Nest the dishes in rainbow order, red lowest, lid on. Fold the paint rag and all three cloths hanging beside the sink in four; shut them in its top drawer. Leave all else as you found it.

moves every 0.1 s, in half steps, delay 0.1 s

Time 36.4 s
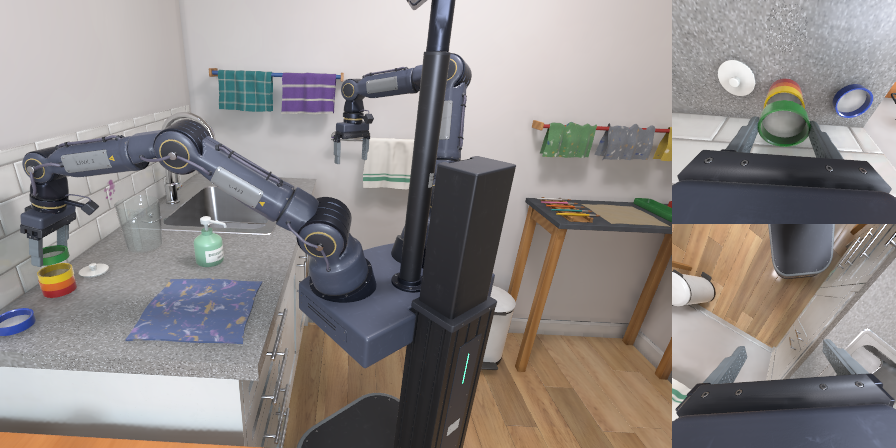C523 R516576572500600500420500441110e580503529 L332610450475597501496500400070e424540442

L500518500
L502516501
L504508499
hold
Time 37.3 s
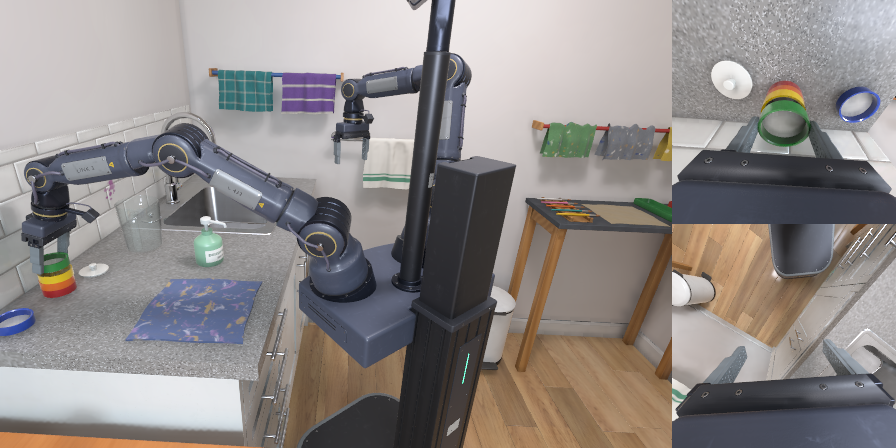C523 R516576572500600500420500441110e580503529 L331615450475597501496500400070e423542442

L504506501
L504506501
L502504501
L502504501
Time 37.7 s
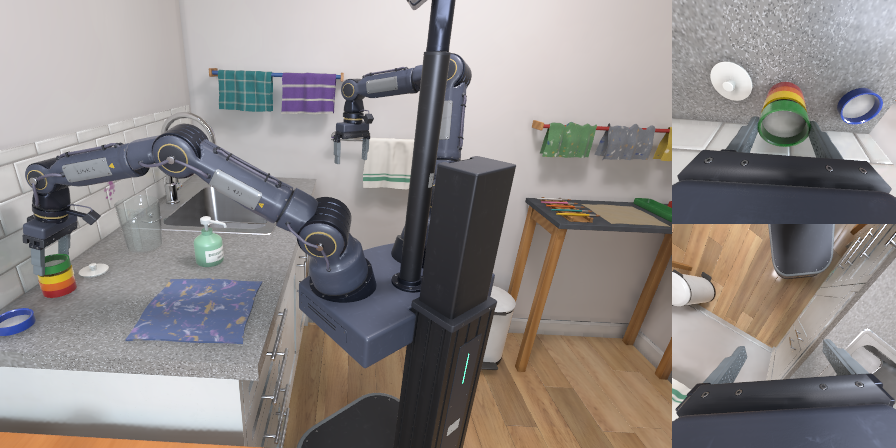C523 R516576572500600500420500441110e580503529 L332616450475597501496500400070e423542442

L502504499
L504504499
hold
hold
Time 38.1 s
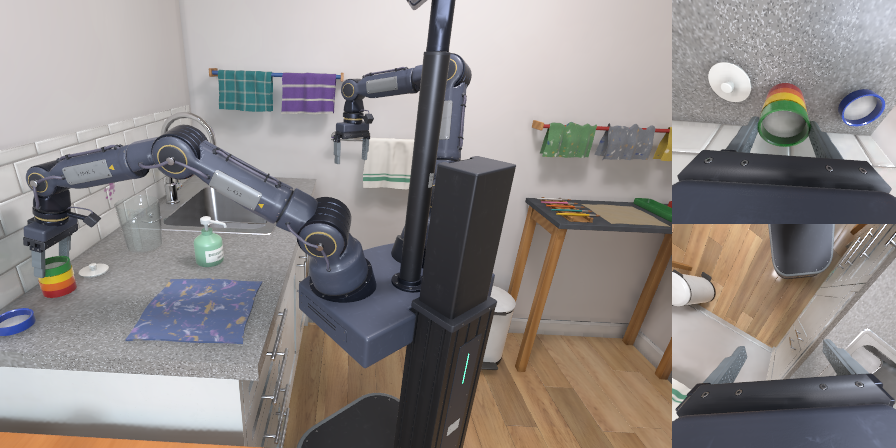C523 R516576572500600500420500441110e580503529 L331618450475597501496500400070e422542442

L502498501
hold
hold
L504498499500500500518
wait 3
